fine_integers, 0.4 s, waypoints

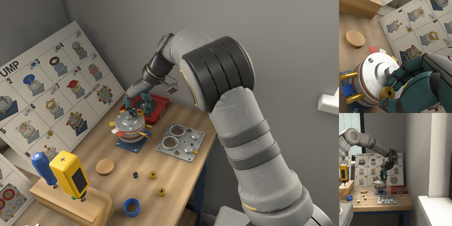R 479 -263 107, -1 -1 -100, 86 51 -2, 21, tips 13 23 104, 20 57 105, 6 56 106. Base. Camera 143 204 638, 33 -64 -69, -90 -43 -3
47902,-26276,10727,-15524,-27258,288,2127,1266,2262,10442,1987,5656,10511,586,5642,10559,0,0,0

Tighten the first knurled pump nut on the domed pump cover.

47759,-26381,10715,-7935,-30326,-20,2097,1186,2258,10443,1999,5563,10520,579,5714,10551,0,-8,-1
